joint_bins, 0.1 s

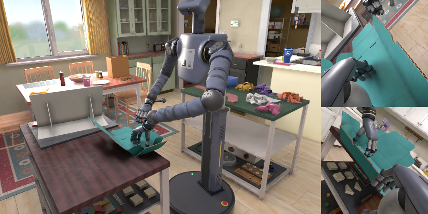R joints -19 47 -31 116 27 -11 -1, 351 -143 849, 32 29 -90, 67 61 43, 50, tips 15 15 124, 21 80 126, 4 80 125, -13 80 122, -27 82 109. L joints 53 40 -90 93 74 -32 -36, 471 84 837, 15 1 -99, -14 99 -1, 78, tips 15 0 124, 21 -94 125, 4 -92 125, -12 -92 121, -27 -94 107. Torso joints 811. Base. Camera 901 1135 1468, -44 -83 -34, -88 47 -2

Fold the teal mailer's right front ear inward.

140 127 124 127 131 115 129 132 128 128 128 128 128 128 128 128 128 128 128 128 128 128 128 128 127 128 127 129 128 127 168 128 128 128 128 129 128 128 128 128 128 128 128 128 128 128 128 128 128 128
